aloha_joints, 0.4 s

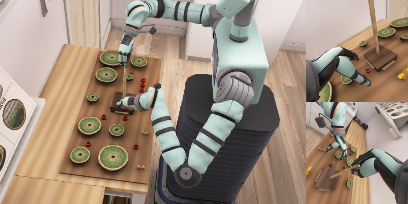R joints 79 36 -46 105 -130 92 163, 455 28 260, 0 0 -100, 36 93 0, 2, tips 12 32 104, 20 49 106, 5 44 104. L joints 27 49 -28 135 65 -91 90, 415 130 111, -3 -37 -93, -100 9 0, 76, tips 12 5 105, 18 -84 106, 4 -83 106. Torso joints 243. Base. Camera 347 1020 1083, -2 -69 -72, -99 -8 10
[0.479, 0.848, -0.490, 2.349, 1.130, -1.588, 1.575, 0.95, 0.012, 0.005, 0.105, 0.018, -0.084, 0.106, 0.004, -0.083, 0.106, 1.385, 0.637, -0.797, 1.838, -2.262, 1.610, 2.849, 0.02, 0.012, 0.032, 0.104, 0.020, 0.049, 0.106, 0.005, 0.044, 0.104, 0.243, 0.000, 0.000, 0.000]

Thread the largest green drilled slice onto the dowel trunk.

[0.479, 0.848, -0.490, 2.349, 1.130, -1.587, 1.574, 0.95, 0.013, 0.005, 0.105, 0.018, -0.084, 0.106, 0.004, -0.084, 0.106, 1.459, 0.597, -0.843, 1.568, -1.867, 1.676, 2.049, 0.07, 0.012, 0.029, 0.104, 0.020, 0.051, 0.106, 0.005, 0.047, 0.104, 0.243, 0.000, 0.000, 0.000]
